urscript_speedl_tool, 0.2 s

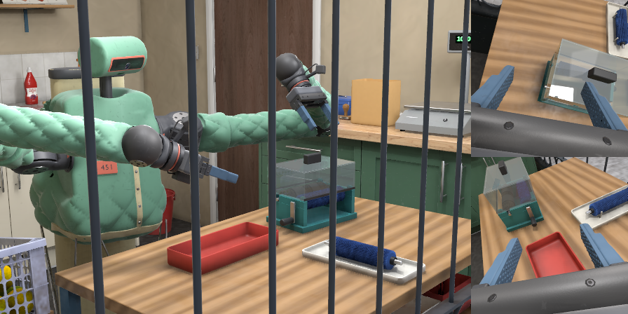R -33 331 1461, 82 40 41, 46 -3 -89, 78. L 245 275 1842, 45 73 -52, -73 -3 -68, 90. Base. Camera 522, 0 20 98, 100 1 0

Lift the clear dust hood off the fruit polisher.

speedl(in_tool([0.073, -0.126, 0.138, 0.21, -0.37, -0.11]), a=5) # right
rq_move(90) # right
speedl(in_tool([0.042, 0.178, 0.070, -0.05, 0.04, 0.13]), a=5) # left
rq_move(56) # left
set_base([0.000, 0.000, 0.00])
